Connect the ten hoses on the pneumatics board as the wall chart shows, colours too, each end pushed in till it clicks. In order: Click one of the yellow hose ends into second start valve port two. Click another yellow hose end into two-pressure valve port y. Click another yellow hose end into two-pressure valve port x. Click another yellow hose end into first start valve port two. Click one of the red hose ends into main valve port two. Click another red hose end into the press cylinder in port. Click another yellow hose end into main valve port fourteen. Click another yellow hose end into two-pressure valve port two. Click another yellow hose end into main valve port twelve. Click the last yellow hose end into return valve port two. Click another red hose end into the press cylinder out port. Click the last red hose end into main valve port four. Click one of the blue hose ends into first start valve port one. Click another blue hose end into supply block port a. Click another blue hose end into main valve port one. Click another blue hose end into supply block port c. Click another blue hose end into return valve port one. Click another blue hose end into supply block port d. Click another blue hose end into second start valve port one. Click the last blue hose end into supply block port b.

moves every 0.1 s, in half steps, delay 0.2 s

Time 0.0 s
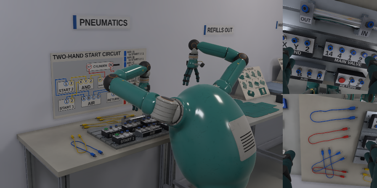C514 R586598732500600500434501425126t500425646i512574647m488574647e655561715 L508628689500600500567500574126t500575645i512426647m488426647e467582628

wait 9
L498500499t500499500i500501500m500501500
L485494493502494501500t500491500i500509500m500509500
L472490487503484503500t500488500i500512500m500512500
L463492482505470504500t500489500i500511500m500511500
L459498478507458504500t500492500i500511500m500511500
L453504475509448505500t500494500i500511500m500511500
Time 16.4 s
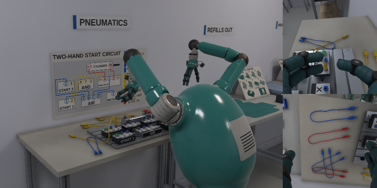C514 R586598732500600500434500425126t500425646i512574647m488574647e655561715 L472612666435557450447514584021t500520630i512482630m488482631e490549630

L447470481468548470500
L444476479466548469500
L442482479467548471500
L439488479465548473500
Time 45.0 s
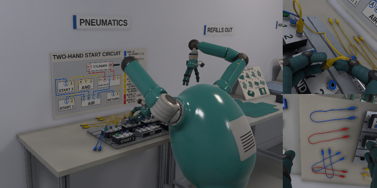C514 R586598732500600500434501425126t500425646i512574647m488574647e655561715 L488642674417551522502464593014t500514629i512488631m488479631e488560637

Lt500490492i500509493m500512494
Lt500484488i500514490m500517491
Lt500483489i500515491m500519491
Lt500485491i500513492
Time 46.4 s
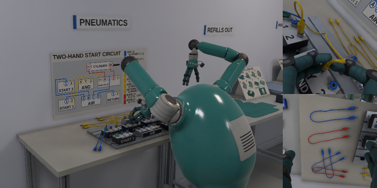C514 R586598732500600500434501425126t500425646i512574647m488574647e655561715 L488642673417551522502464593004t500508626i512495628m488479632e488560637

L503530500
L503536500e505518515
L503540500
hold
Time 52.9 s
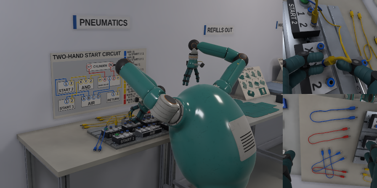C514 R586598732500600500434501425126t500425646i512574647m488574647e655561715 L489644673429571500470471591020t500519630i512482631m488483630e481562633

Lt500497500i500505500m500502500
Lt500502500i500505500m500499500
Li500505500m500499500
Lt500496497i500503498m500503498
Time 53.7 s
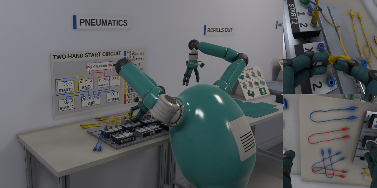C514 R586598732500600500434501425126t500425646i512574647m488574647e655561715 L489644673429571499470471591008t500513629i512490631m488488630e481562633

Lt500488492i500512492m500511494
Lt500486491i500513491m500513493
Lt500485490i500515490m500514493
Lt500483488i500516488m500515492
L497504503m500514493
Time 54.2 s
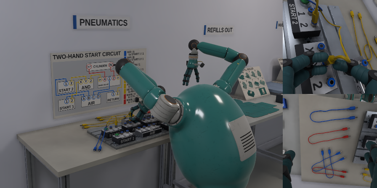C514 R586598732500600500434501425126t500425646i512574647m488574647e655561715 L489644673430571499470471591007t500513629i512490631m488488629e481562633

L499510502t500485490i500519488m500507497
L501516498t500487492i500516492m500501502
L503520500t500486491i500518491m500502501
L503522500t500484489i500519490m500504499
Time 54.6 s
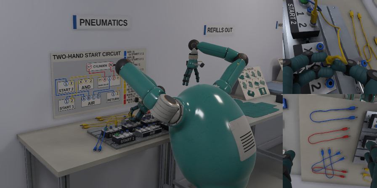C514 R586598732500600500434501425126t500425646i512574647m488574647e655561715 L488644673429571500470471591000t500510628i512488631m488500623e481563633

L501524498t500483488i500519489m500505497
hold
Lt500482488m500505497
hold
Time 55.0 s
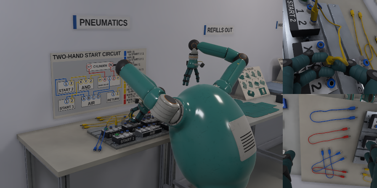C514 R586598732500600500434501425126t500425646i512574647m488574647e655561715 L488646674429570500470470591000t500510628i512489631m488501625e481564634

hold
L503508497
L503500497
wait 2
Li500521488
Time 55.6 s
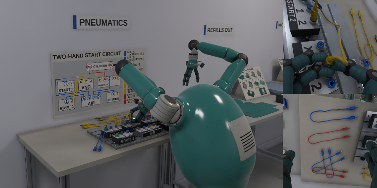C514 R586598732501600500434501425126t500425646i512574647m488574647e655561715 L488646674429571500470471591000t500509628i512489631m488501625e481564634

hold
L501502498i500519489
L500502500500500500500t500488492i500514492m500500499
L500504503502500501500t500501498i500503497m500489503
L502502504t500509501i500494499m500482505
L506498502t500511502i500493499
L512494502t500511502i500493499m500485504
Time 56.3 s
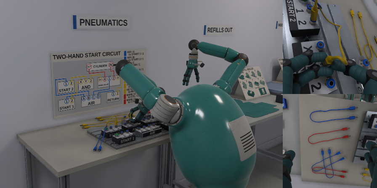C514 R586598732500600500434501425126t500425646i512574647m488574647e655561715 L488646674429570500470470591001t500510627i512488631m488496627e481564634

L520488501t500504501i500495500m500492502e516488506
L544472501i500499500m500497500e531478510
L568456500e542474515
L578450501m500501500e549472516
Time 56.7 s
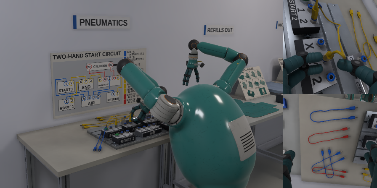C514 R586598732500600500434501425126t500425646i512574647m488574647e655561715 L492644674429570500470470591023t500520630i512480630m488481631e483563635

L580448502i500501500
L578450501
R500500500 L574454500
L547472501
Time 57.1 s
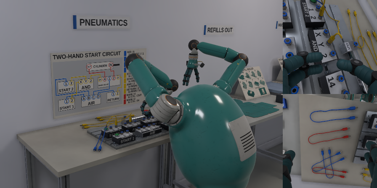C514 R586598732501600500434501425126t500425646i512574647m488574647e655561715 L509633674429570500471470591022t500520630i512481630m488481631e493557638

L516490500
hold
hold
hold
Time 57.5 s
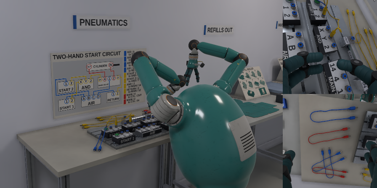C514 R586598732500600500434501425126t500425646i512574647m488574647e655561715 L517628674429570500470470591022t500520630i512481630m488481631e501554639

hold
L492482501496504499500
L480464502490510499500
L469460502480516499500
L458466503470524498500
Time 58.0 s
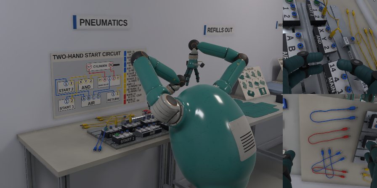C514 R586598732500600500434500425126t500425646i512574647m488574647e655561715 L516626674429570500471471591022t500520630i512481630m488481631e500553639

L445472506461530496500
L435476505458534493500
L427480506456536494500e456502468
L424484506456538494500e473488467
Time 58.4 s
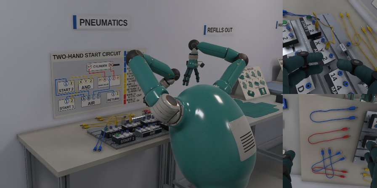C514 R586598732500600500434500425126t500425646i512574647m488574647e655561715 L507619675430571497487492599022t500520630i512481630m488481631e492552633

L424490506454540492500e475490468
L424492506454540492500
L421498506455540491500
L421502506455542491500
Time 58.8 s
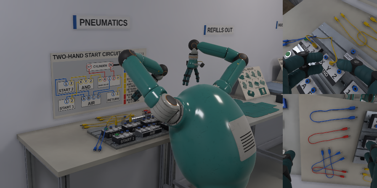C514 R586598732500600500434500425126t500425646i512574647m488574647e655561715 L493615676432573492511521597022t500520630i512481630m488481631e485551626

L421504506454542489500
L423506508455542488500
L423510508456540486500
L421514506456542486500
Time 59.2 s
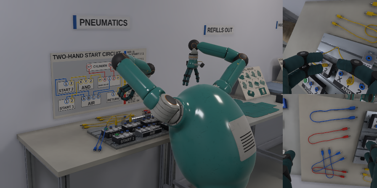C514 R586598732500600500434501425126t500425646i512574647m488574647e655561715 L474615678434574486544553573022t500520630i512481630m488481631e477555622

L421516506456542486500
L424518506458542485500
L427524506458542485500
L427528506458542485500
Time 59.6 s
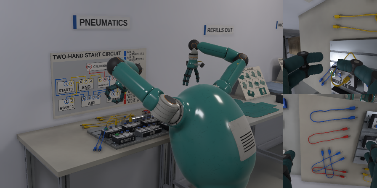C514 R586598732500600500434501425126t500425646i512574647m488574647e655561715 L457618679437575481567565536022t500520630i512481630m488481631e471560620

L430532506457544482500
L432536505459544481500
L435544505459542481500
L439550506460542482500
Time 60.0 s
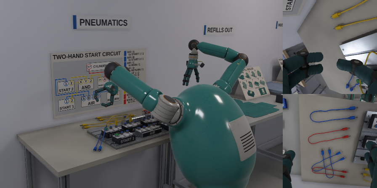C514 R586598732500600500434501425126t500425646i512574647m488574647e655561715 L441624680440576476579561492022t500520630i512481630m488481631e468567621

L448554506462542480500
L456556505464540480500
L466556503467534483500
L477558502473530485500
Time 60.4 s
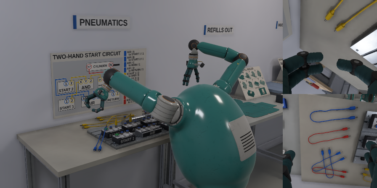C514 R586598732500600500434501425126t500425646i512574647m488574647e655561715 L428634682442576471578540452022t500520630i512481630m488481631e467576625

L486556501482520490500
L492550501491510495500
L496530502
L500510500
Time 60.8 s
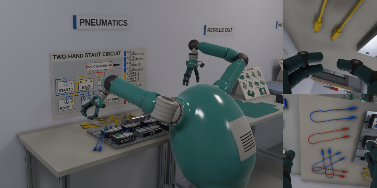C514 R586598732500600500434501425126t500425646i512574647m488574647e655561715 L423647682444576467569520430022t500520630i512481630m488481631e467585630

L500500500
hold
L500504500
L501524498
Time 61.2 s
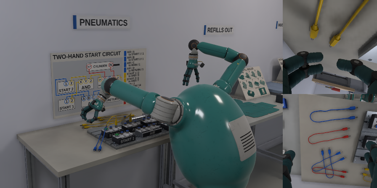C514 R586598732500600500434501425126t500425646i512574647m488574647e655561715 L422650682444576467568519429022t500520630i512481630m488481631e467587630

L503544497
L503546497
L501534498
L500520500
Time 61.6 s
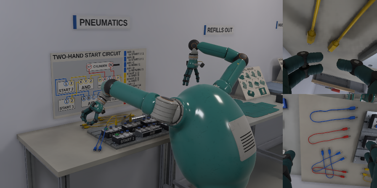C514 R586598732500600500434501425126t500425646i512574647m488574647e655561715 L422655682444576467568519429022t500520630i512481630m488481631e467589631

L500516500
hold
L500506500
hold
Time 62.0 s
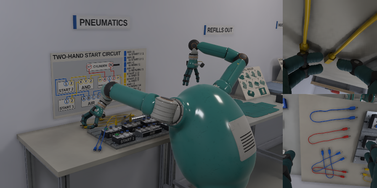C514 R586598732500600500434501425126t500425646i512574647m488574647e655561715 L422661682444576467568519429022t500520630i512481630m488481631e467592631

Li500500501
Lt500496500i500503501m500504500
Lt500495500i500504501m500505500
Li500505500m500505500
Lt500496500i500505500m500505500
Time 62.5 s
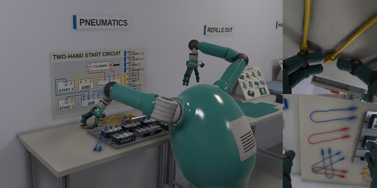C514 R586598732500600500434501425126t500425646i512574647m488574647e655561715 L422661682444576468568520429020t500519630i512482630m488482631e467592631

Li500505500m500505500
Lt500497500i500505500m500505500
Lt500497500i500505500m500505500
Lt500499500i500502501m500505500
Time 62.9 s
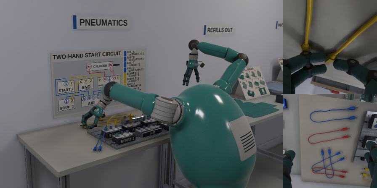C514 R586598732500600500434501425126t500425646i512574647m488574647e655561715 L422660682444576468568520429010t500514630i512486630m488488631e467592631

Lt500500499i500501500m500501500
Lt500493494i500506496m500505496
Lt500486490i500512493m500510493
Lt500481486i500516490m500513490
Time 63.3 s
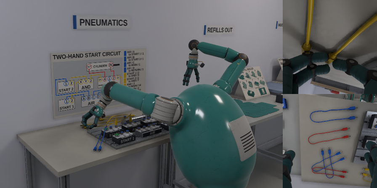C514 R586598732500600500434501425126t500425646i512574647m488574647e655561715 L422660682444576468568520429005t500513630i512488631m488493631e467592631

Lt500483488m500509494
L500508500t500483489i500521487m500507496
Lt500484489
Li500522486m500507496
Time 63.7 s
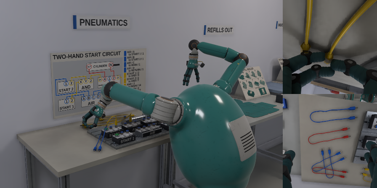C514 R586598732500600500434501425126t500425646i512574647m488574647e655561715 L422660682444576468568520429000t500509628i512486632m488501625e467592631

Lt500483489i500523486m500507496
Lt500487492i500518490m500506497
L500504500t500496497i500507497m500502498
L500502500t500501500i500499500m500499500
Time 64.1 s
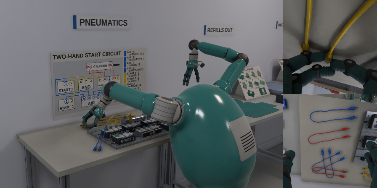C514 R586598732500600500434501425126t500425646i512574647m488574647e655561715 L422660682444576468568520429000t500509629i512485632m488502626e466592631

L499508502t500503500i500498500m500497500
L499514502t500504500i500496500m500496500
L500516500t500505499i500494500m500495499
Lt500505500i500493500m500487502
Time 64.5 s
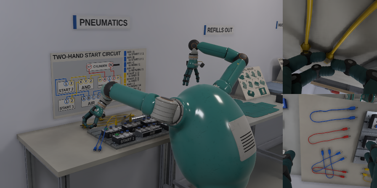C514 R586598732500600500434501425126t500425646i512574647m488574647e655561715 L422660682444576468568520429000t500511629i512485632m488500627e467592631

Lt500504500i500494500m500487503
hold
Lt500494501i500502501m500502503
Lm500503502
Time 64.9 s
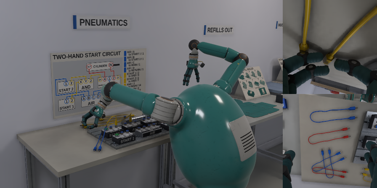C514 R586598732500600500434501425126t500425646i512574647m488574647e655561715 L422661682444576468568520429014t500516629i512481630m488490628e466593631

Lm500504501
Lt500496500i500504501m500505500
Lt500497500i500504501m500505500
Lt500497500i500505500m500505500
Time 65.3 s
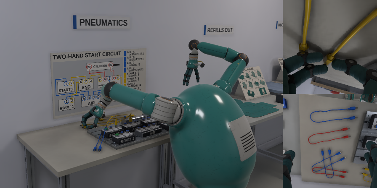C514 R586598732500600500434500425126t500425646i512574647m488574647e655561715 L422661682444576468568521429009t500511630i512481630m488490631e466593631

Lt500497500i500505500
Lt500497500i500505500
Lt500498497i500503498m500503498
Lt500491493i500509495m500508495
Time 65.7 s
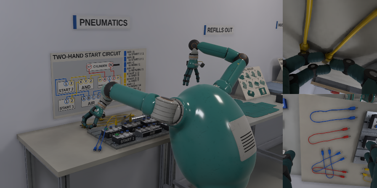C514 R586598732500600500434500425126t500425646i512574647m488574647e655561715 L422661682444576469568521429002t500508630i512482631m488495631e467592631

Lt500485487i500515491m500513491
Lt500484487i500518491m500513491
Li500519490
L500512497
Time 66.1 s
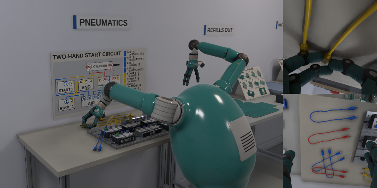C514 R586598732500600500434500425126t500425646i512574647m488574647e655561715 L422661682444576469568521429000t500506628i512481631m488500628e467592631

L499502502500500500500t500485489i500520489
hold
hold
hold
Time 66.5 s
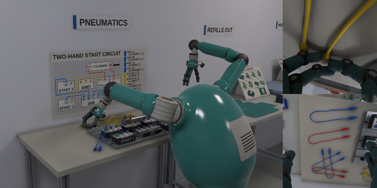C514 R586598732500600500434500425126t500425646i512574647m488574647e655561715 L422661682443576469567522429000t500505628i512481631m488501627e466592630

hold
L500500500500500500500
hold
Lt500486489m500508493
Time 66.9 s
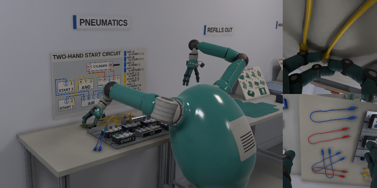C514 R586598732500600500434501425126t500425646i512574647m488574647e655561715 L422661683443576469567521429000t500505628i512481631m488501627e466592631

Li500521488
Lt500490492i500516491m500506495
Lt500498498i500506498m500501499
Lt500503500i500499500m500497500
Lt500504500i500497500m500496500
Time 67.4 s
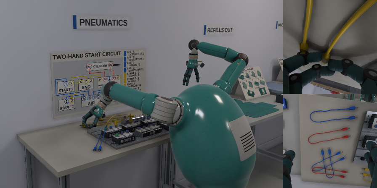C514 R586598732500600500434501425126t500425646i512574647m488574647e655561715 L422661683443576469567522429000t500505628i512481631m488501627e466592631

Lt500505500i500495501m500495500
Lt500506500i500494500m500495500
Lt500511501i500492500m500485502
Li500495499m500486502
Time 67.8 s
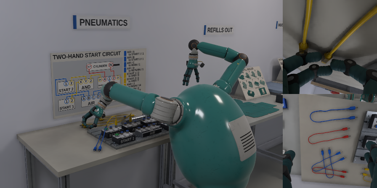C514 R586598732500600500434501425126t500425646i512574647m488574647e655561715 L422661683443576469567522429004t500509628i512479631m488497628e466592631

Li500499499m500489502
hold
Li500502500
Lt500500501i500504500m500499501
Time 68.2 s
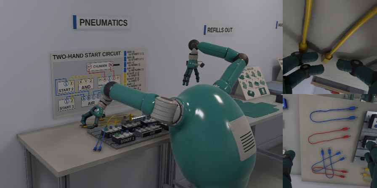C514 R586598732500600500434501425126t500425646i512574647m488574647e655561715 L422661683443576469567522429025t500520629i512473631m488483630e466592631

Li500505500
L500498497498500499500i500506500
L501492496494500498500
L500462497i500503500
L500438500498500499500
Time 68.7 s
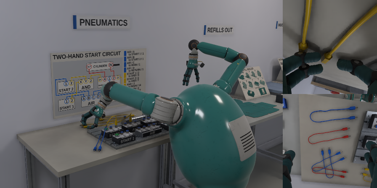C514 R586598732500600500434501425126t500425646i512574647m488574647e655561715 L422661682444576469567521429023t500520630i512478630m488481631e466592631

L500452500
hold
hold
hold
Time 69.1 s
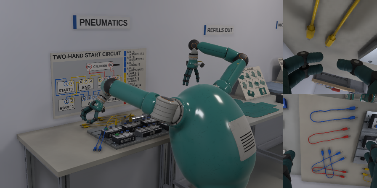C514 R586598732500600500434501425126t500425646i512574647m488574647e655561715 L422651682444576467568519429022t500520630i512481630m488481631e467587630

L500498500502492501500
L500496503506484502500
L499498504507478504500
L496498505508476506500
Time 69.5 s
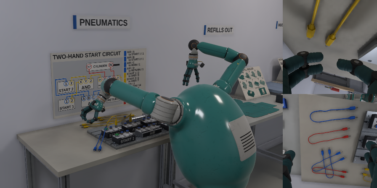C514 R586598732500600500434501425126t500425646i512574647m488574647e655561715 L422651682445576466569519431022t500520630i512481630m488481631e467588630

L498500506506478505500
L499500504505484504500
L499500502503492503500
hold
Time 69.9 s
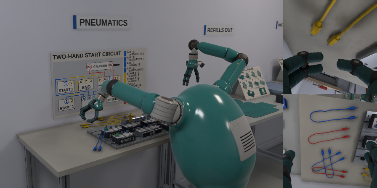C514 R586598732500600500434501425126t500425646i512574647m488574647e655561715 L422651683448577461579525444022t500520630i512481630m488481631e470590634

L500500500
hold
L500504500
L499524502
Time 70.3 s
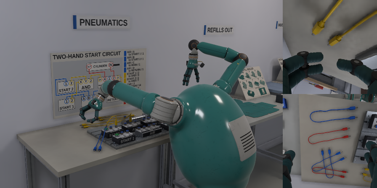C514 R586598732500600500434501425126t500425646i512574647m488574647e655561715 L422651683449577461581527448022t500520630i512481630m488481631e471591635

L499546502
L500548500
L500534500
L500522500
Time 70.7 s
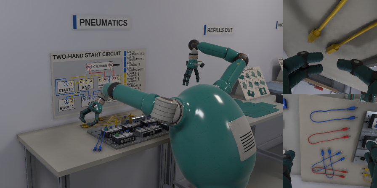C514 R586598732500600500434501425126t500425646i512574647m488574647e655561715 L422656683449577461581527448022t500520630i512481630m488481631e471594636

L500516500
hold
hold
L499508502
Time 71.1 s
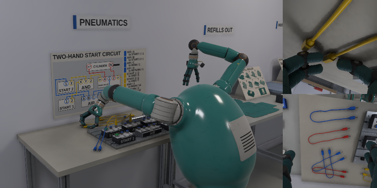C514 R586598732500600500434501425126t500425646i512574647m488574647e655561715 L422661683449576460581527448021t500520629i512481630m488481631e471597637

hold
Lt500497500i500504500m500504500
Lt500496500i500505500m500505500
Lt500496500i500505500m500505500
Lt500496500i500505500m500505500
Lt500497500i500505500m500505500
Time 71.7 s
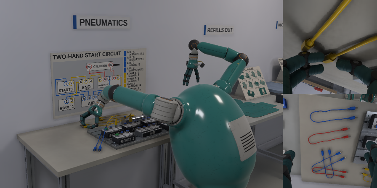C514 R586598732500600500434501425126t500425646i512574647m488574647e655561715 L422661683450577460581526447017t500518629i512484630m488484631e471598637

Lt500497500i500505500m500505500
Lt500501500i500499500m500505500
L500506500500500500500t500502500m500505500
Lt500501500i500501500m500503500
